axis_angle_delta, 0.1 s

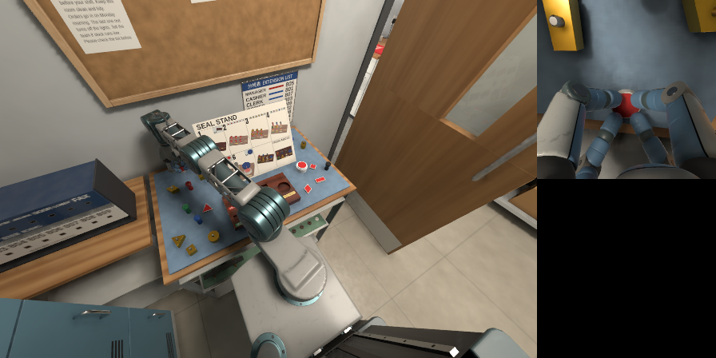R 726 261 33, 2 1 -100, 57 82 2, 22, tips 0 -21 155, 21 0 155, 0 20 155, -21 0 156. Base. Head -26 52. Camera 7 130 695, 55 -27 -79, -44 -90 0

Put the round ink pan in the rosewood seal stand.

position: -0.1 0.0 0.6; rotation: 0.25 0.10 -0.96 0.1; gripper: 0.7; thumb: 0.0 0.4 -0.1; index: -0.9 0.0 -0.4; middle: 0.0 -0.8 -0.4; ring: 0.8 0.0 -0.4
base: 0.0 0.0 0.0
